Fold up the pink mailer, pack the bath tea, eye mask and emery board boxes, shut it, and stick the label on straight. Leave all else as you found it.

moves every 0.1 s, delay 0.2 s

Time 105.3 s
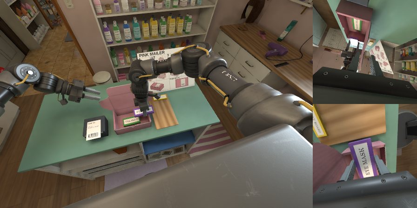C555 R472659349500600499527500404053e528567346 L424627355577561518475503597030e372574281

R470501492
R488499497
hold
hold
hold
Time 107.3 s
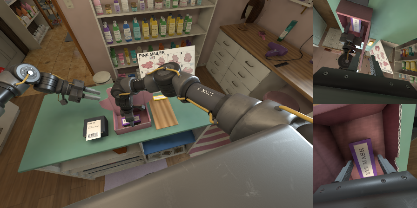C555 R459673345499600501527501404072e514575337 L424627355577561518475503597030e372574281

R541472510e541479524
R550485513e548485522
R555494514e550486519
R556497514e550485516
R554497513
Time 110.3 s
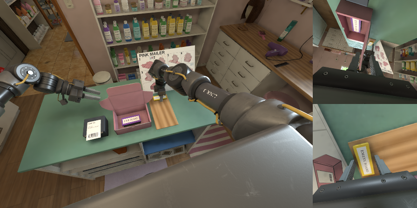C555 R506680394500600499522499402056e525584339 L424627356577561518475503597030e372574281

hold
hold
hold
R500496499e504494504
R501478499499500500493e521473518
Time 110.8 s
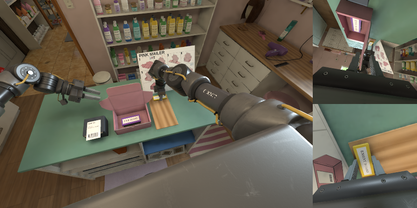C555 R506680395500600500522500402039e525584339 L424627355577561518475503597030e372574281

R501457500500500500504e535456528
R502444499e542450525
R505444494e539454519
R515456483e547462515
R524471471e557471510
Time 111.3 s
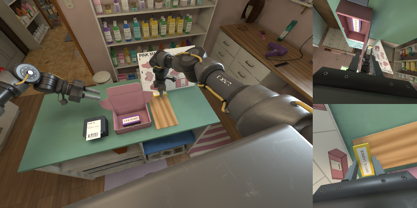C555 R507663394500600501522501402039e542564350 L424627355577561518475503597030e372574281

R527488459499499500500
R521499452499498500500
R503506450499497500500
R484508452499497500500
R468509456499498500500
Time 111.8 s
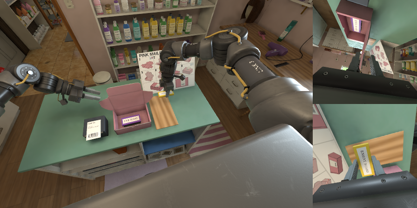C555 R516653376500600501524501403039e566557352 L424627355577561518475503597030e372574281

R458509462499498500500e467507500
R454507470
R451505476
R449504480
R448503484
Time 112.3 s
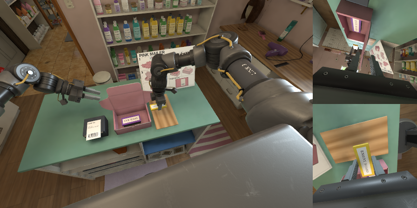C555 R495657355500600500527500404039e549561351 L424627355577561518475503597030e372574281

R447503485
R446503485
R447503485
R450502487
R469501491
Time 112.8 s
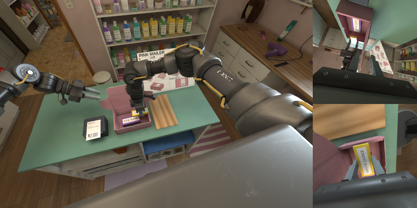C555 R470659348500600499527499404039e522565344 L424627355577561518475503597030e372574281

R489500497
hold
hold
hold
hold
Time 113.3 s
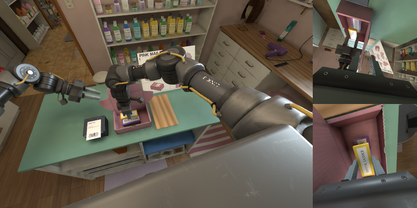C555 R459660345500600500527500404039e514566339 L424627356577561518475503597030e372574281

R500517499e496509496
R500533500e493517492
R501535500e493520491
R501524501500500500518e496516493
R500512500
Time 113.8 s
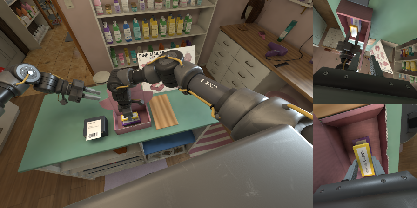C555 R459668345500600499527499404039e512572337 L424627356577561518475503597030e372574281

R500504499
hold
hold
hold
R501497501
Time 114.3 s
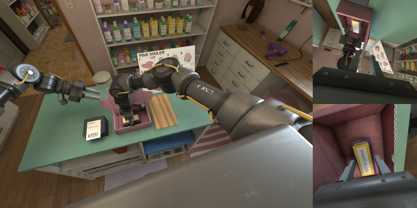C555 R459673345500600499527499404057e511574336 L424627356577561518475503597030e372574281

R502480501
R506463501500500502492 L502502500500500500497
R516461504498500509500 L512510501500499500500
R528469507495500517483 L523519502501498501497
R537477510493500523500 L530523505
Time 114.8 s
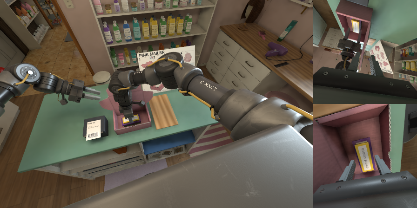C555 R461663345498600500527500404057e521567343 L425627356577561518475503597027e373575281

R542479511492500525491 L531523507
R542480511492500525500e601507506 L530522508
R540481510492500525492e594507495 L526521507500500500474
R537483509491500525500 L515513503
R535484510491500526493 L505504501
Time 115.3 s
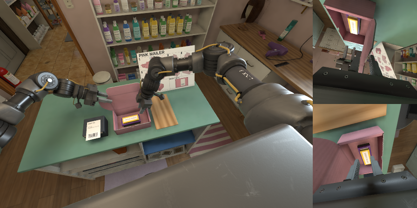C555 R479651350459590488527500404025e570569350 L439639358576562520474502596020e380584284

R534485511492501527500 L500501499
R535485512492501527493
R536486513492501527500
R532487515493500526500 L500501500
R516491528495500517500
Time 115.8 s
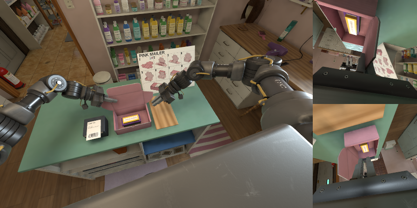C555 R500642357421556477527498404009e603576338 L441642359576562520474502596003e381585285

R497495543498500507500
R485498551
R481500550500500500503
R474505538500500500503
R468509522500500500503
